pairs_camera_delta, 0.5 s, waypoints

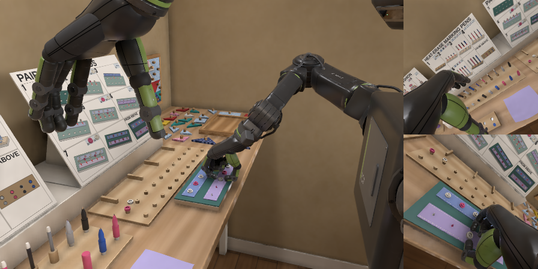R 52 128 872, 0 94 34, -94 -12 32, 10, tips 17 28 107, 18 62 108, 7 44 68, -10 41 61, -21 40 55. L -104 -13 352, 0 94 34, 94 11 -31, 96, tips 15 12 123, 21 -106 124, 4 -106 125, -13 -107 122, -28 -104 102. Base. Camera 435, 0 -94 -34

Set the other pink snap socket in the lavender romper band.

R: position x=+0 y=-9 z=-3 grip=+1 thumb thumb_x=+0 thumb_y=+1 thumb_z=+0 index index_x=-1 index_y=+2 index_z=+0 middle middle_x=+0 middle_y=+0 middle_z=+5 ring ring_x=+0 ring_y=+0 ring_z=+4 little little_x=+0 little_y=+0 little_z=+2 | L: position x=+0 y=+0 z=+0 rotation rx=+0.1 ry=+0.0 rz=+0.0 | base forward=+0 left=+0 turn_left=+0.0
